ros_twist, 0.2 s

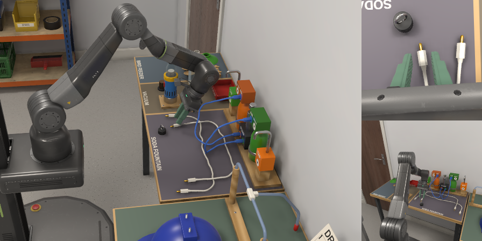R 554 81 43, -47 -2 -88, -4 100 0, 28. Base. Camera 269 -1474 1209, 15 79 -60, 99 -16 3

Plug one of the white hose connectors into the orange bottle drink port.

twist: {linear: {x: 0.004, y: 0.000, z: -0.085}, angular: {x: -0.01, y: 0.23, z: 0.00}}
gripper: {position: 0.028}
cmd_vel: {linear: {x: 0.000, y: 0.000}, angular: {z: 0.00}}
